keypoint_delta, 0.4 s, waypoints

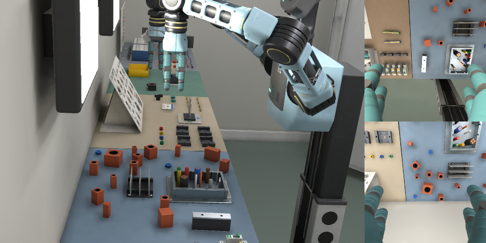R -74 421 1693, 0 100 0, 6 0 -100, 112, tips 19 -66 131, 19 66 131, -19 66 131, -19 -66 131. L -4 359 1252, 0 100 0, -6 0 100, 112, tips 19 66 131, 19 -66 131, -19 -66 131, -19 66 131. Base. Camera 1722, 2 36 93, 100 -6 0

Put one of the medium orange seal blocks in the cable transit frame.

R490504495501500501501501501i500500500m500500500r500500500 L489505495502500501502500501 B508500501
